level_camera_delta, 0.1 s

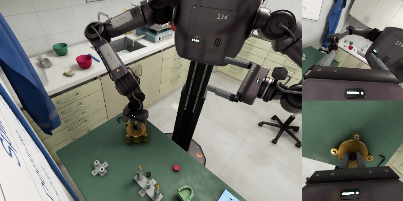R -47 675 550, 0 100 0, -93 0 36, 23. L 233 292 464, -78 7 62, 54 -44 72, 110. Camera 1631, 3 67 74, 100 -4 0

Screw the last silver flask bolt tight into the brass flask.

R502501500500492500478 L500500500500500500500
